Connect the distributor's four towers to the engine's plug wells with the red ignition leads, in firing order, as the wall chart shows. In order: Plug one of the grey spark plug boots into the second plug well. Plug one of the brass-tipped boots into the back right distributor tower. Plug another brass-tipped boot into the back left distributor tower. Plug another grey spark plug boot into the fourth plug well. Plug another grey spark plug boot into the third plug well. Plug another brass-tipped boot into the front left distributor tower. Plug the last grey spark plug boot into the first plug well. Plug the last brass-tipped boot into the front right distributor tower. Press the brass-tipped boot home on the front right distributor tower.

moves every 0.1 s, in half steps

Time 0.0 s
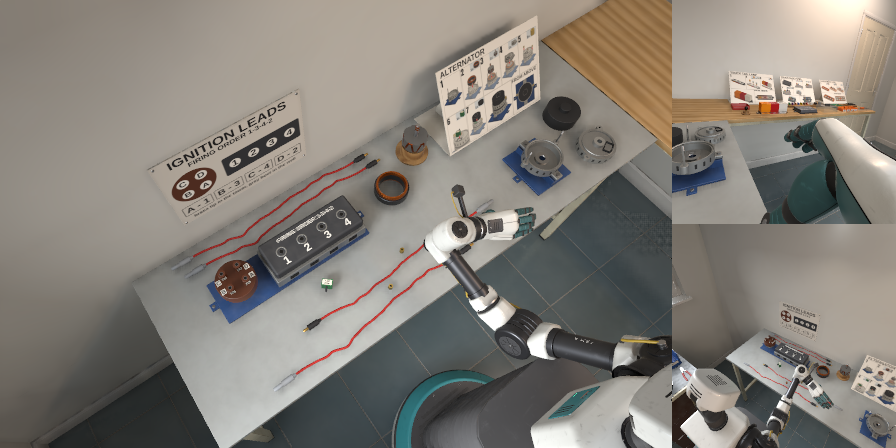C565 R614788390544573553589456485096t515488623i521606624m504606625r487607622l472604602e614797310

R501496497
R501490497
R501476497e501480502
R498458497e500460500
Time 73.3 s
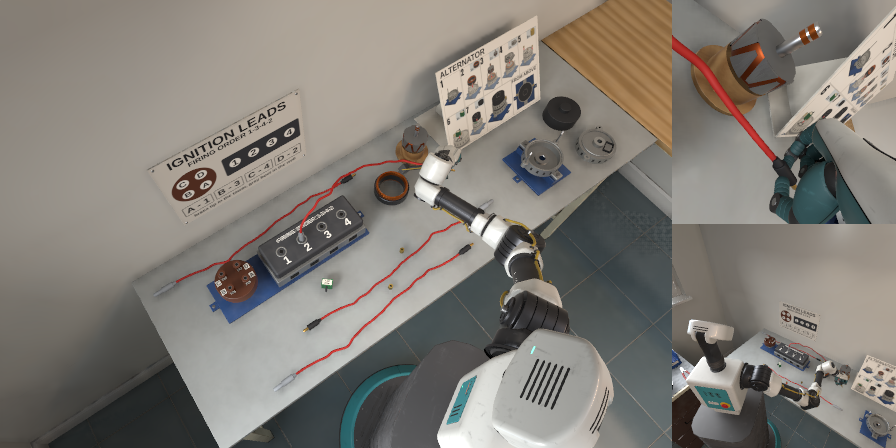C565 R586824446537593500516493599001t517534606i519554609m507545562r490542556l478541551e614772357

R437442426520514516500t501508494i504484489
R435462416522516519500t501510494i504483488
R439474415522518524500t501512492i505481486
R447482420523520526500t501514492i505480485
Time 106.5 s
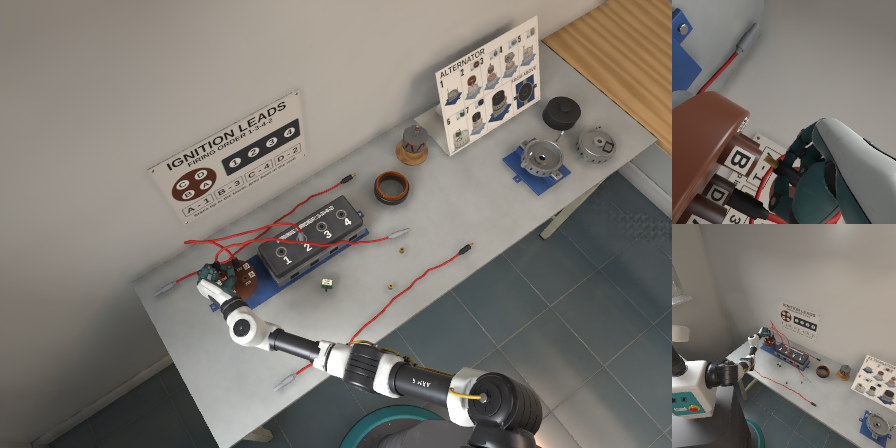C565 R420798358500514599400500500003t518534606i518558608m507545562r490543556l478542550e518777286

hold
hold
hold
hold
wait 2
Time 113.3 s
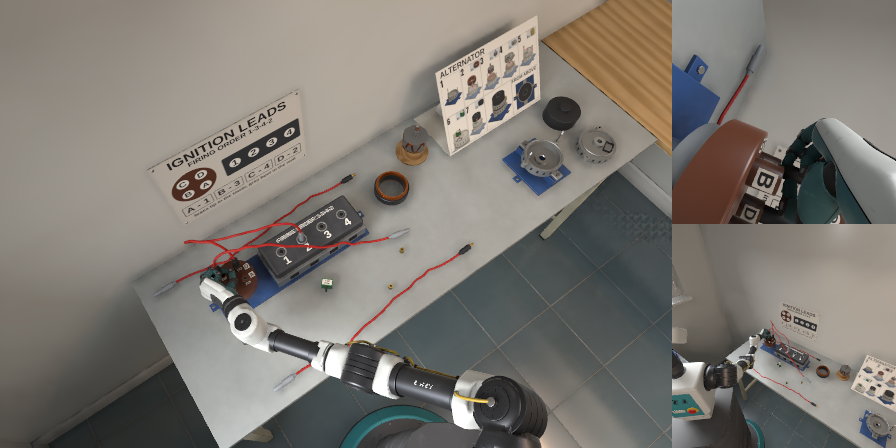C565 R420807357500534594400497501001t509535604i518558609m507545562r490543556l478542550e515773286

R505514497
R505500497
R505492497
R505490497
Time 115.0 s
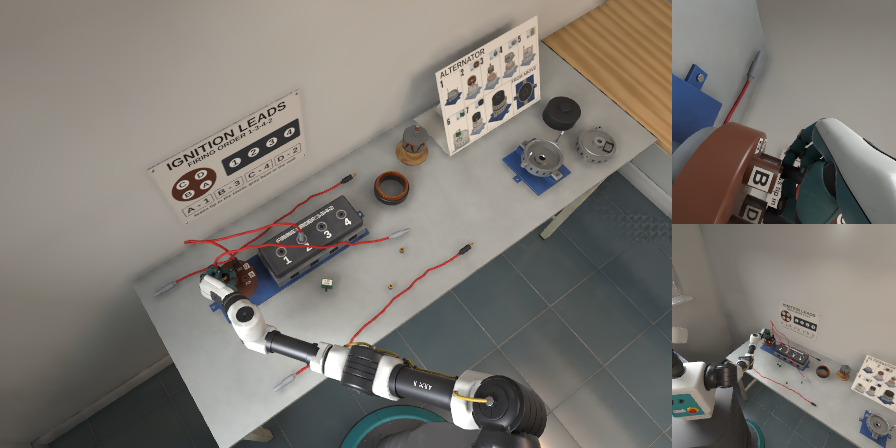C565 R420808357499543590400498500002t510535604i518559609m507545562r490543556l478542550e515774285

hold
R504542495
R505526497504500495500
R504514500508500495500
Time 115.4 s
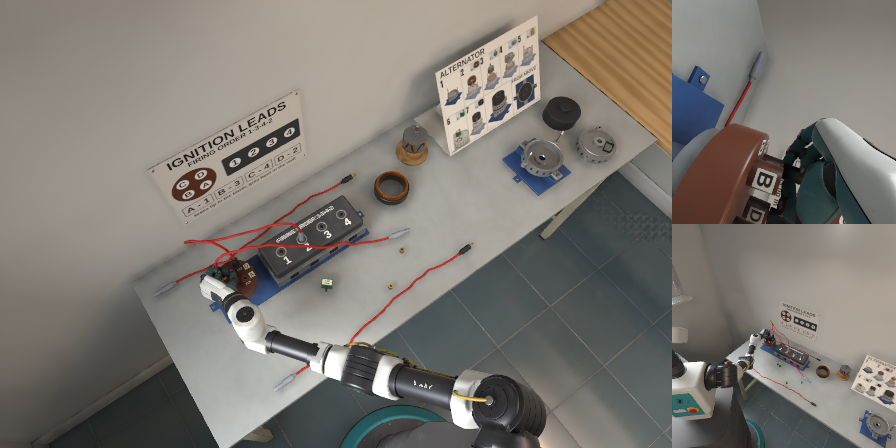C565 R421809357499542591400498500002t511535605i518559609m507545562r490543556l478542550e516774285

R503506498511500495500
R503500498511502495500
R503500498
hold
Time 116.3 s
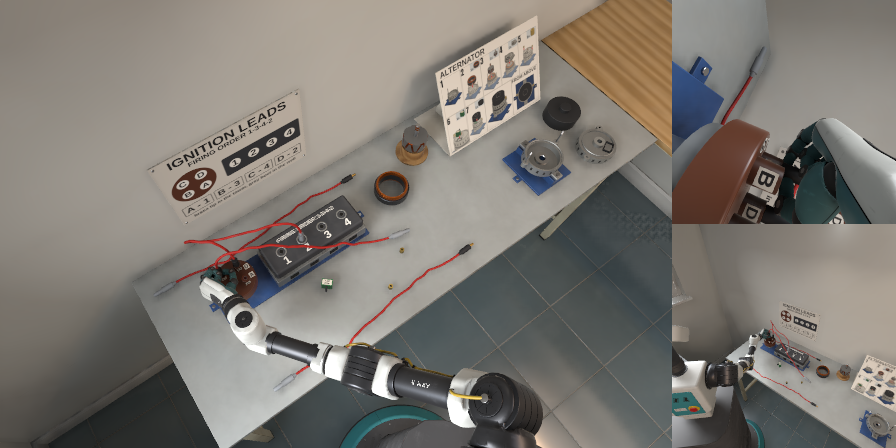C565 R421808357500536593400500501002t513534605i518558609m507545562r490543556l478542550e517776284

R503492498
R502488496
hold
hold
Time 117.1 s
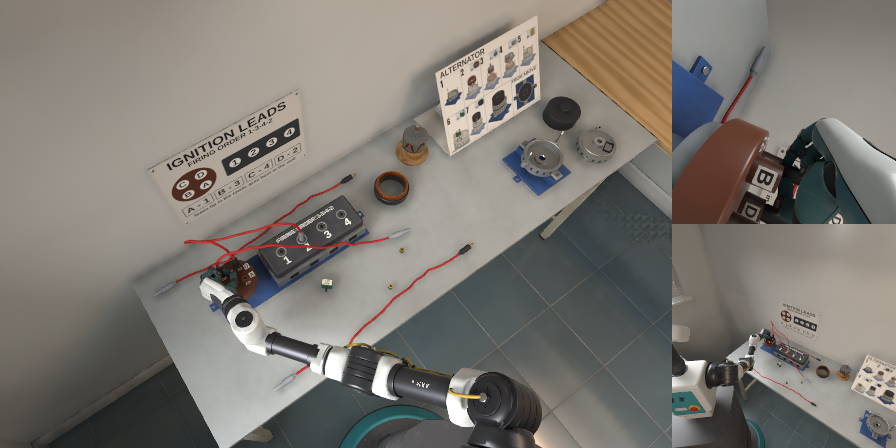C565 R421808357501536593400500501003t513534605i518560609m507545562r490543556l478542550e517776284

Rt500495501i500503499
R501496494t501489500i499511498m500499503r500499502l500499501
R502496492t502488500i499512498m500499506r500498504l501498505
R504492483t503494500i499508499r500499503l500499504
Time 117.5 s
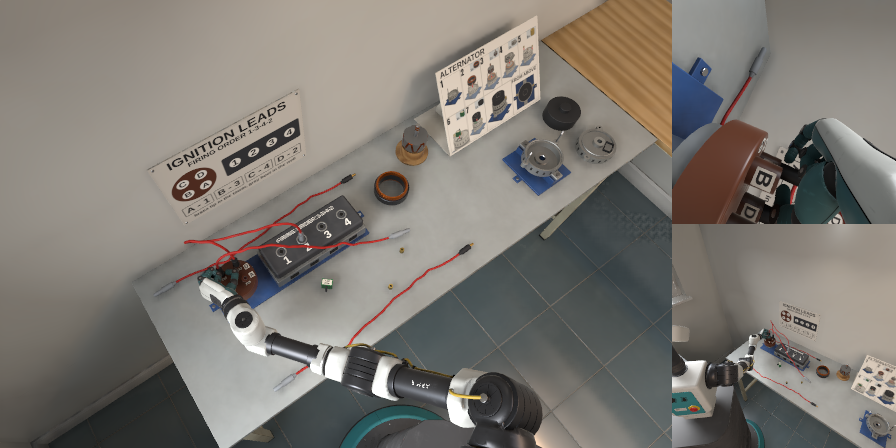C565 R421808356501536593400500501018t514524606i517569608m507544565r490542558l478540552e517776284

R504488476t503500500i500501499m500500506r500499506l501498504
R503484463i500498500m499500506l500499504
R502480458r500499505l501499504
R503484467500500500500m500500503r500500502
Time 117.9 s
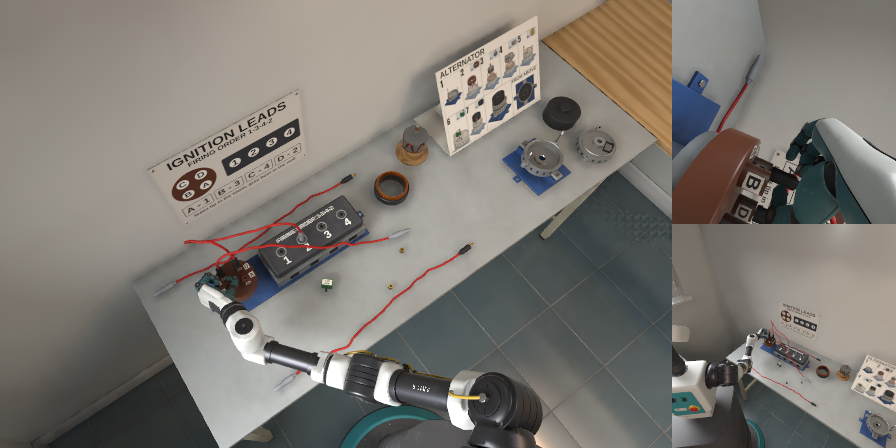C565 R421805351501536593400500501018t517523606i517570607m506544573r490541564l479539558e518779280

Rr500500502
Rm500500501l500500501
hold
hold
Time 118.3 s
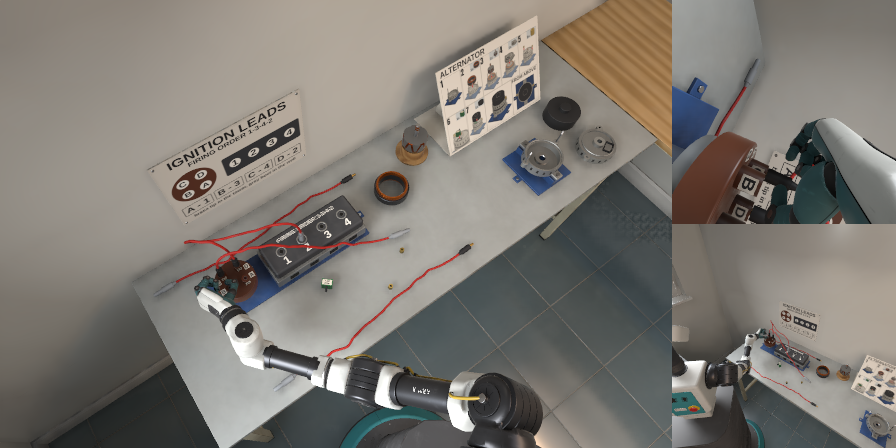C565 R421805349501536593400500501018t517524606i517570608m506544574r490541566l479539559e519780279

hold
hold
R502494496
R504494495
hold
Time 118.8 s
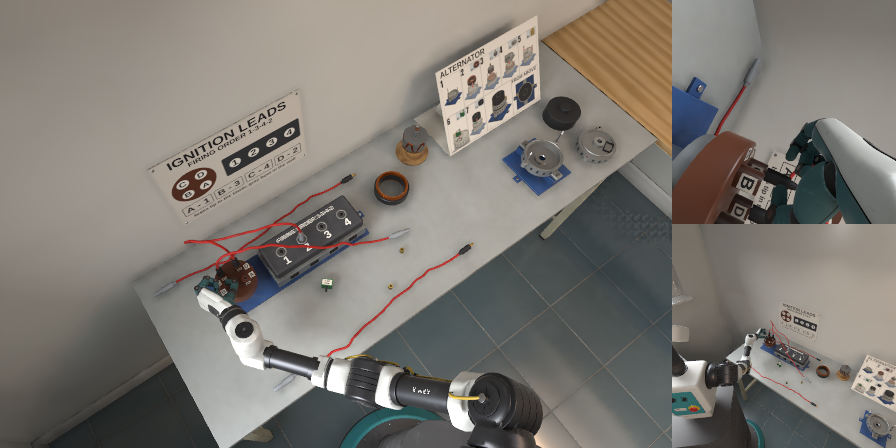C565 R421804349501536593400500501018t517524606i517570608m506544574r490541566l479539559e519780278

R503496498
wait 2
R502466492501502502500
R506434487502506503500
R516406485503510505500
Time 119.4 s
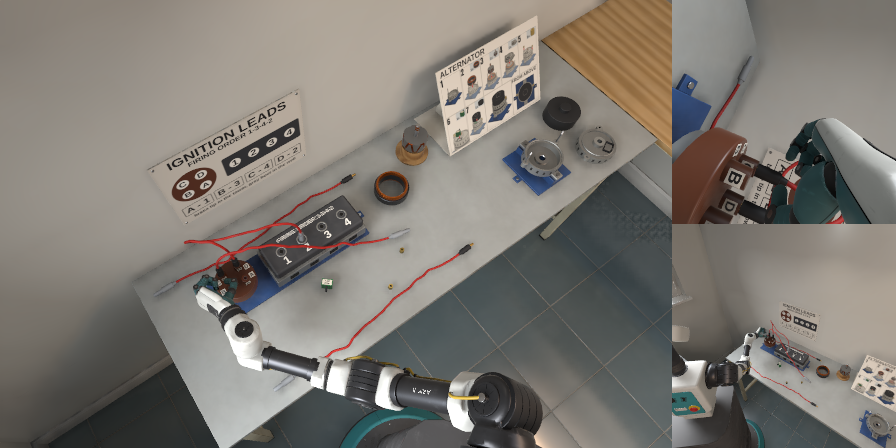C565 R421799348502536593400499502018t517524606i517570608m506544574r490541566l479539559e519780277

R531402485500512504500
R547402489498516504500
R560406490496518505500
R572418490493520504500
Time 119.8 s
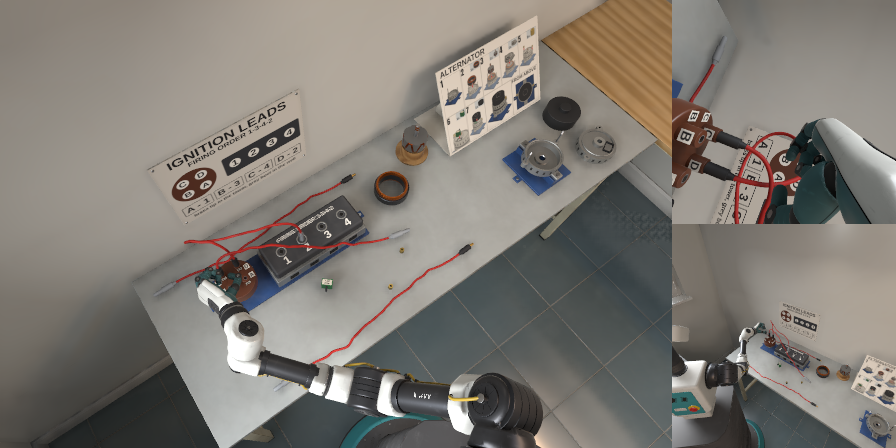C565 R430781346509537593401496511018t517524606i517570608m506544574r490541566l479539559e520782274

R581426489492520505500
R589434487489518505500
R595440485487518506500
R598448483486516504500
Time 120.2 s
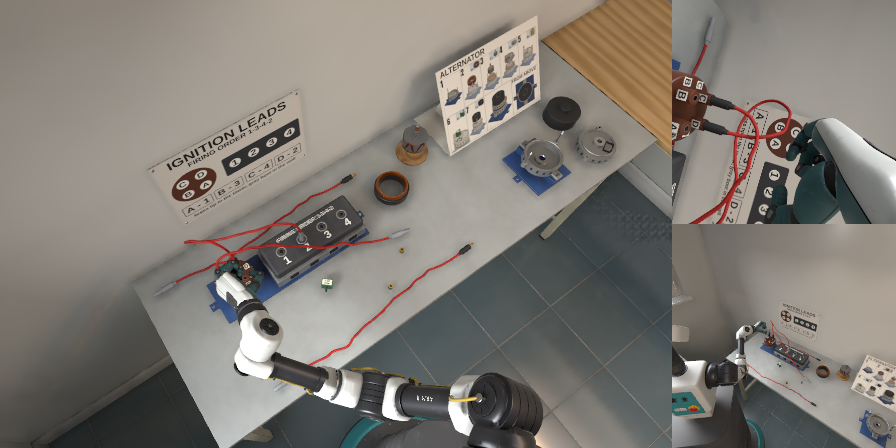C565 R446769344518544588403493523018t517524606i517570608m506544574r490541566l479539559e524786271

R599456480483516503500
R601464476483514503500
R602470474482514505500
R596476472483510503500
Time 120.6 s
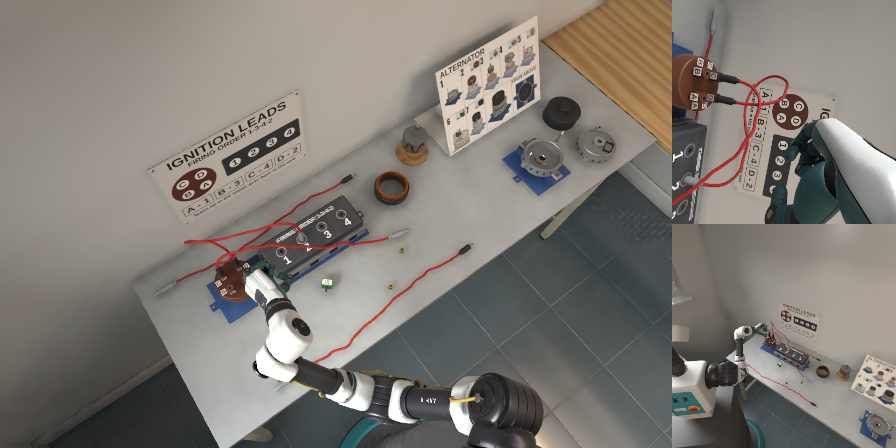C565 R466762340523554581405493532018t517524606i517570608m506544574r490541566l479539559e528789270

R581482475486508504500
R550488482491506501500
R521494492496504500500
hold
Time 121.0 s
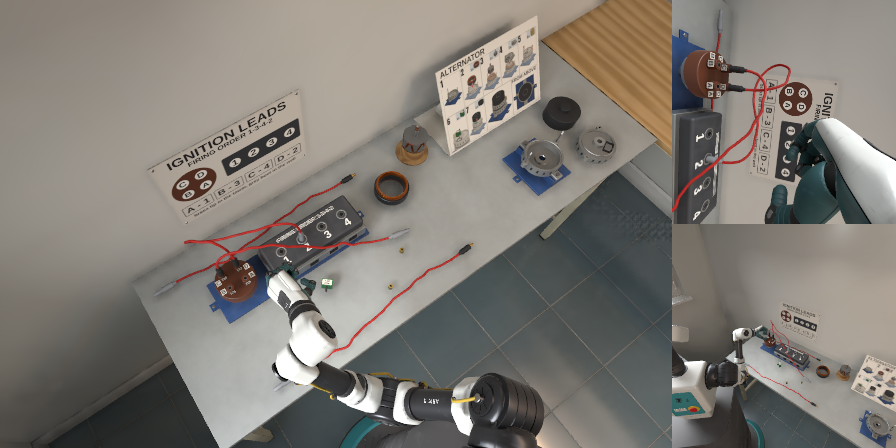C565 R477760336525560576407494535018t517524606i517570608m506544574r490541566l479539559e531790270

hold
hold
hold
hold
R502496496 B499495500
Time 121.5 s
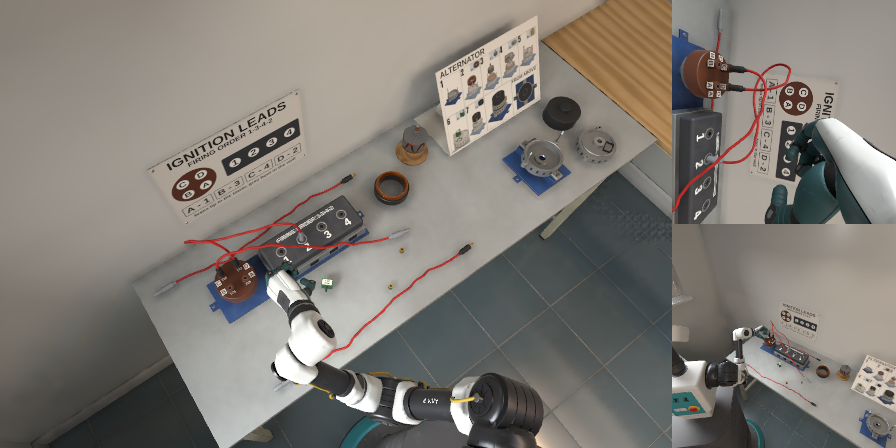C565 R476761337525560576407494536018t517524606i517570608m506544574r490541566l479539559e530790270

B496485500
B494475501
B492467501
B491461501
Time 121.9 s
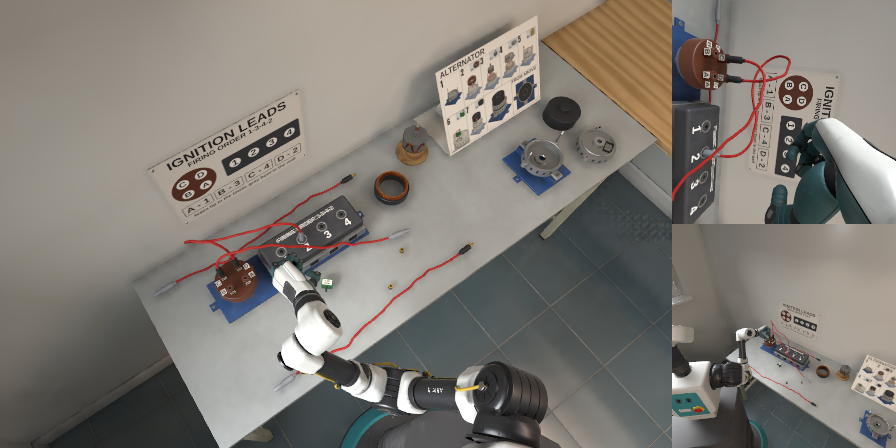C565 R480760344525560576407494536018t517524606i517570608m506544574r490541566l479539559e535790278

B490459500
B490460500
B491464501
B493470501
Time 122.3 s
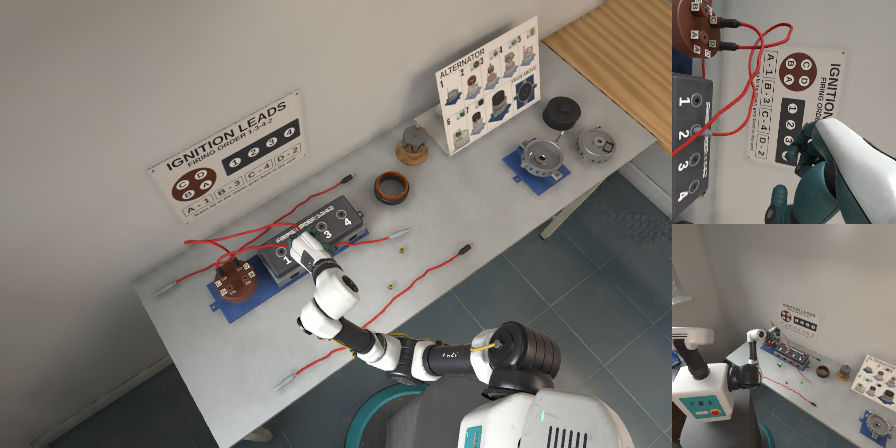C565 R489761360525560576407494536018t517524606i517570608m506544574r490541566l479539559e542790293

B495479500
hold
hold
hold
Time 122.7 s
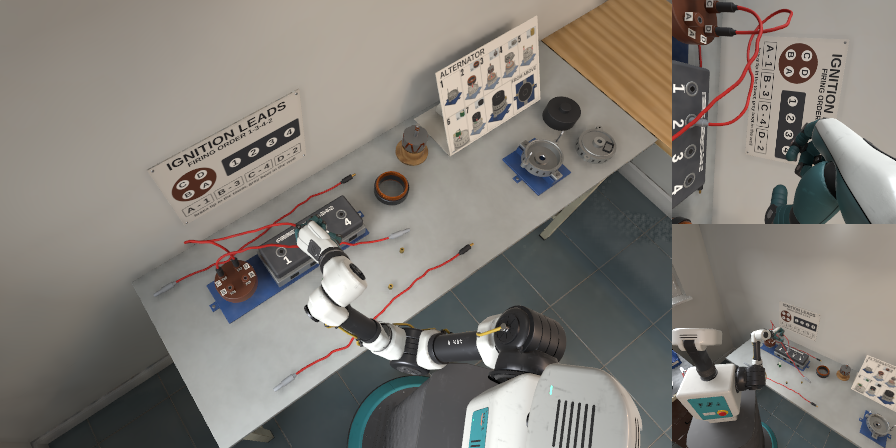C565 R491760365525560576407494535018t517524606i517570608m506544574r490541566l479539559e545790297

hold
hold
hold
hold
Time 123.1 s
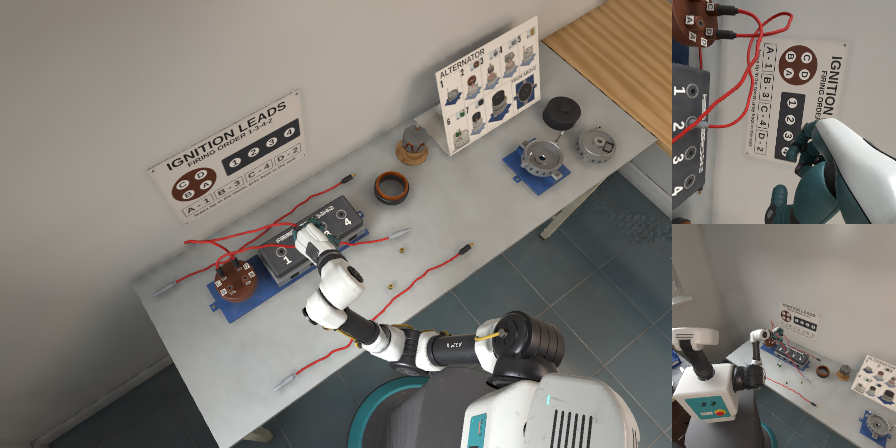C565 R491761364525560576407494536018t517524606i517570608m506544574r490541566l479539559e545790298

hold
hold
R510526508495506503500
R520558525489512505500
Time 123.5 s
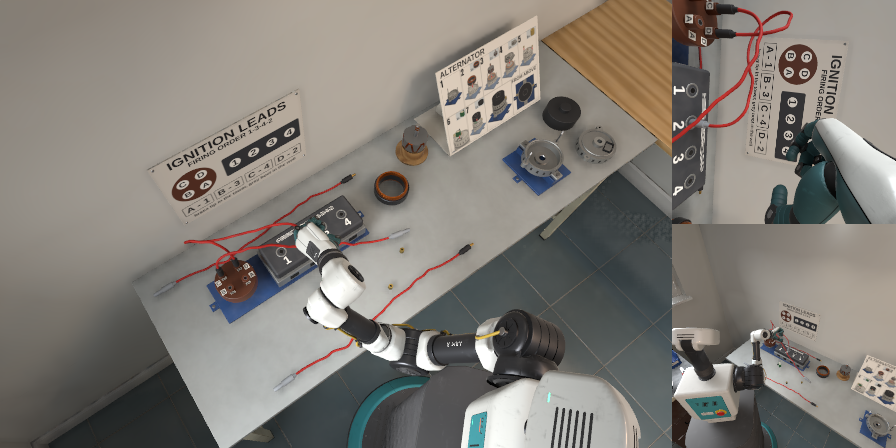C565 R491762365525561575407494537018t517524606i517570608m506544574r490541566l479539559e546791299

R536586541484516505500
R545590545485518507500
R551592543484520508500
R556592540483522506500
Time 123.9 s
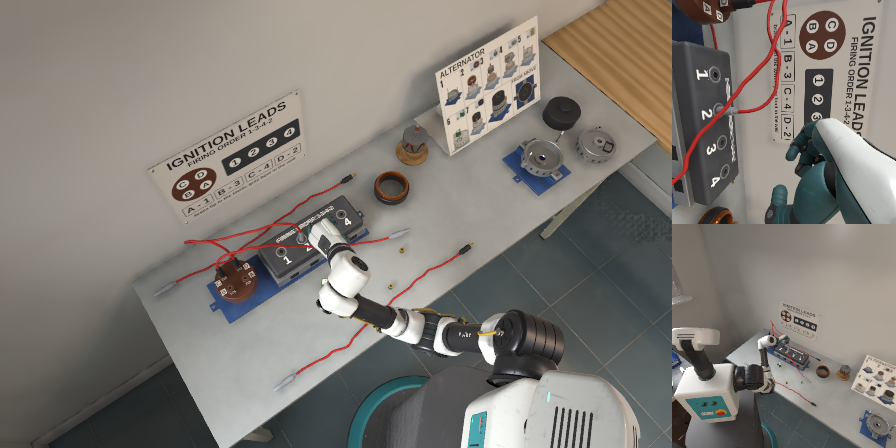C565 R499780373531570565412494548018t517524606i517570608m506544574r490541566l479539559e562796310

R561588540484524505500
R565584539486526504500
R571580541487528506500
R576574542487530506500
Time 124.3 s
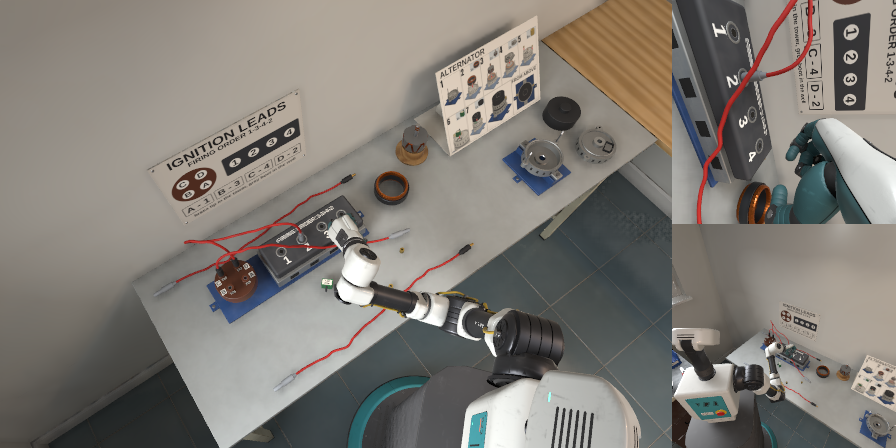C565 R512798381539577551422497563018t517524606i517570608m506544574r490541566l479539559e580796322

R582570543489532505500
R584566544492532503500
R588562542494534502500
R590556542494534502500
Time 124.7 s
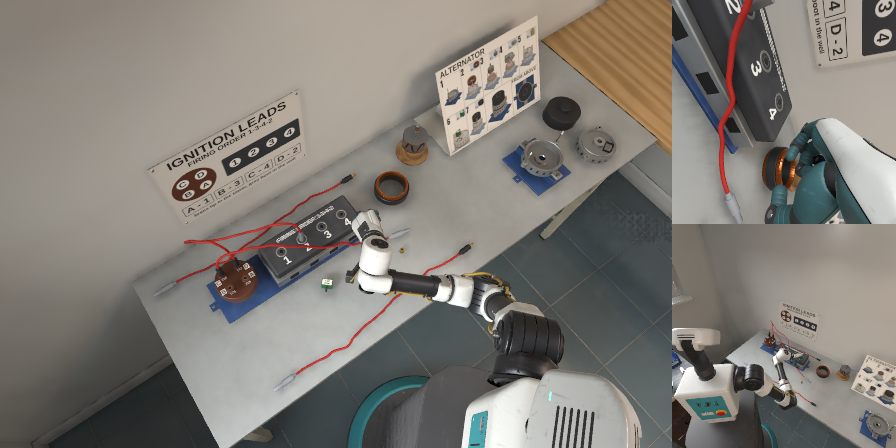C565 R529812389546581537438500578018t517524606i517570608m506544574r490541566l479539559e597789333

R587550540497534502500
R583548538501532502500
R565546528503526501500
R545540519503518501500
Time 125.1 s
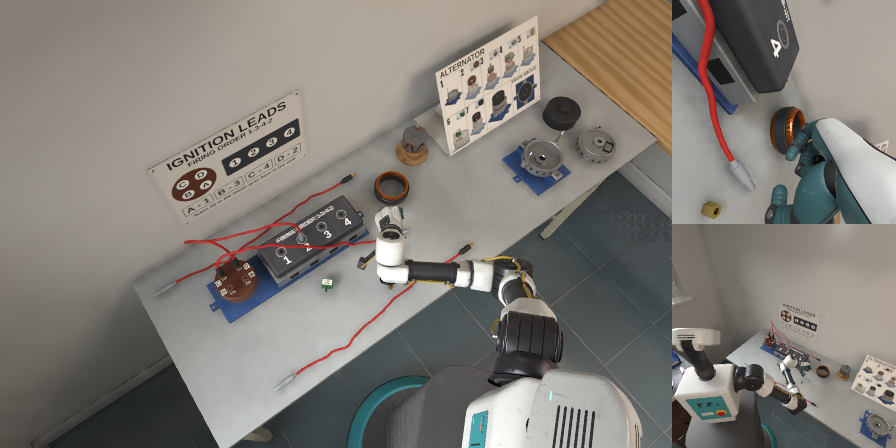C565 R546822396552581526456500590018t517524606i517570608m506544574r490541566l479539559e609782340

R521524508500510500500
hold
hold
hold
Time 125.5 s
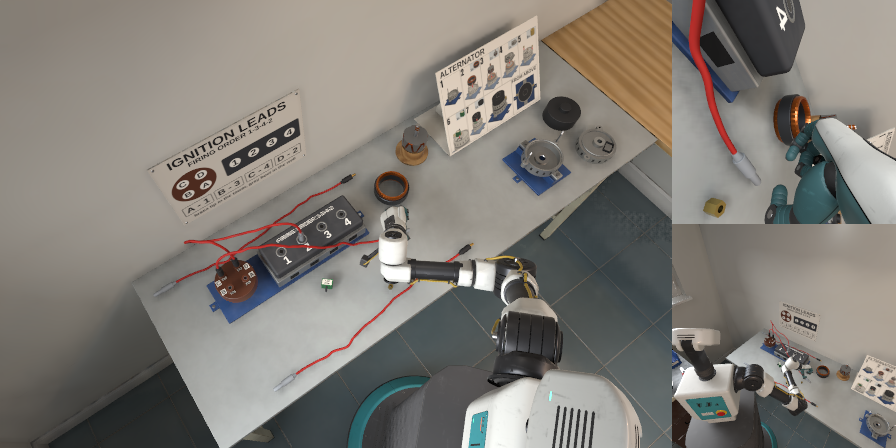C565 R549826397553581523460500591018t517524606i517570608m506544574r490541566l479539559e610781340

hold
hold
R497500499
R494500499
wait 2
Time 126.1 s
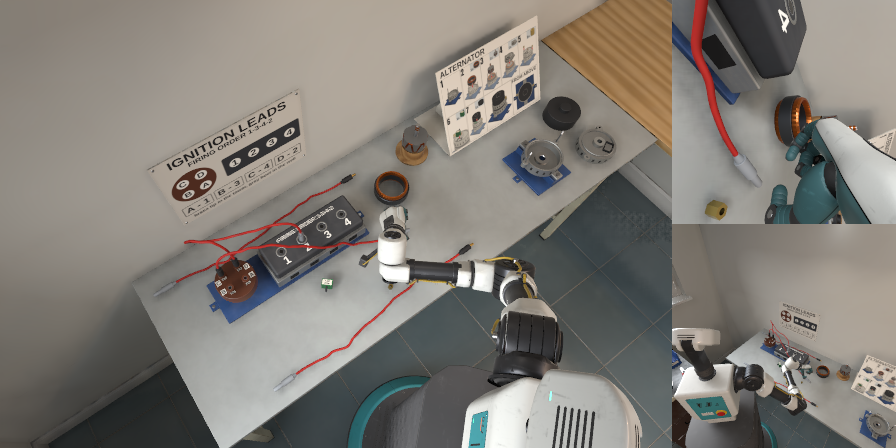C565 R548826398553582523460500591018t517524606i517570608m506544574r490541566l479539559e609782340

hold
R505518504495500496500
R511538510490502492500
R512552511489502493500
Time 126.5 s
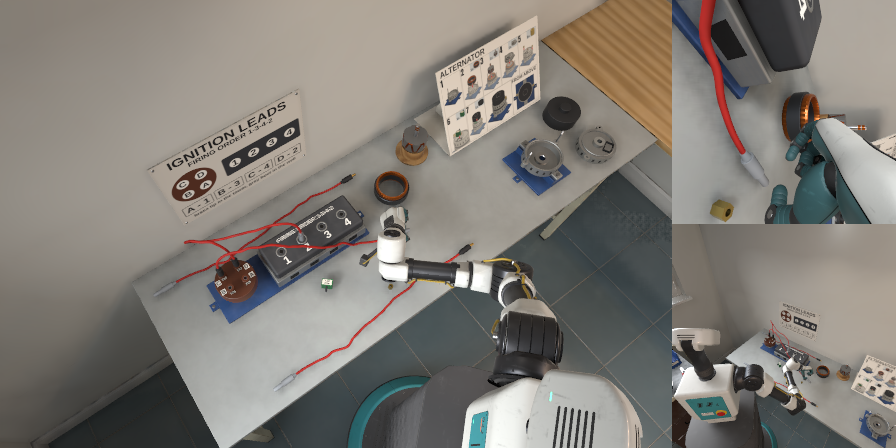C565 R550831399556581519461505592018t517524606i517570608m506544574r490541566l479539559e608783339

R508550509492500495500
R505542504496500498500
R501530502
R496516505
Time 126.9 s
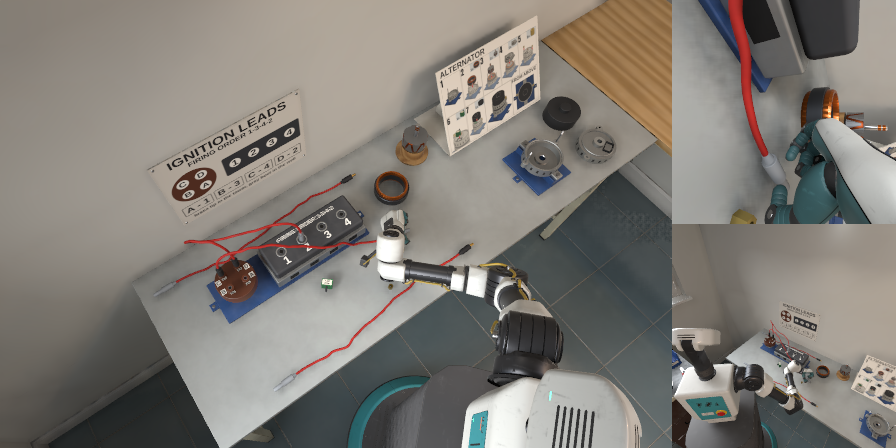C565 R550839400557580517461509592018t517524606i517570608m506544574r490541566l479539559e605786336

R492506510
R489500516
R486500519
R485500521
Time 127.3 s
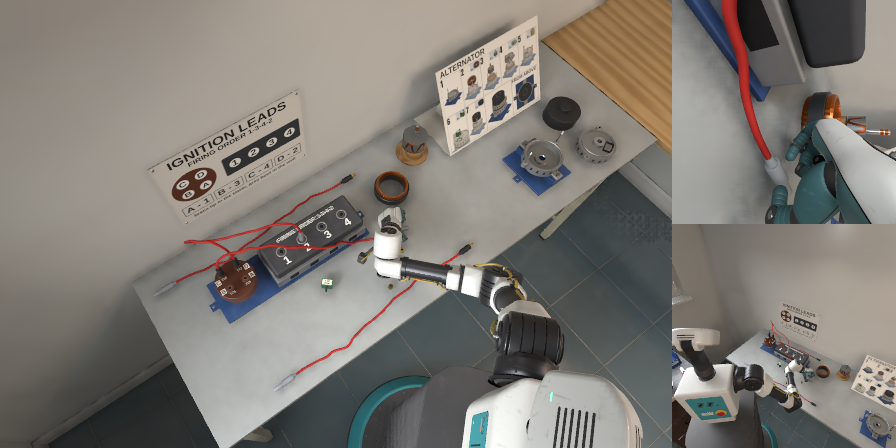C565 R548840403557580517461508592018t516524606i517570608m506544574r490541566l479539559e602786336

R487498517t501500501
R492494505506500501500
R495490492509500504500
R497488483511500507500
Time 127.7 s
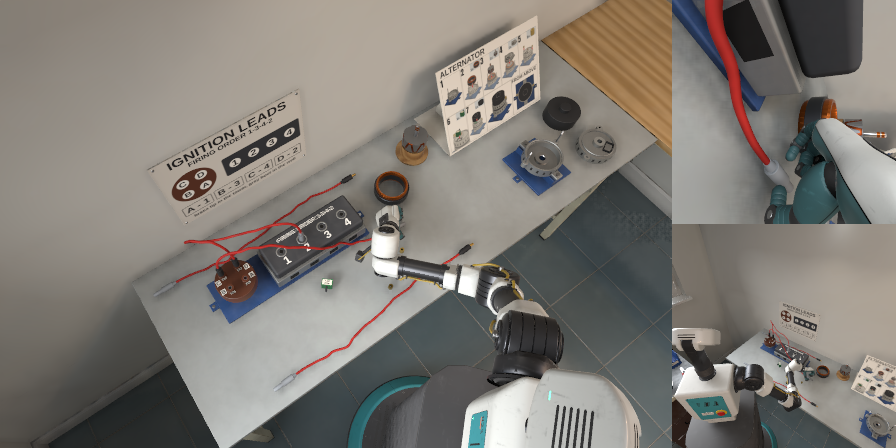C565 R547839404556581520461504592018t517523607i517570608m506544574r490541566l479539559e600787336

R498488485510500505500
R498492489507500503500
hold
hold
hold
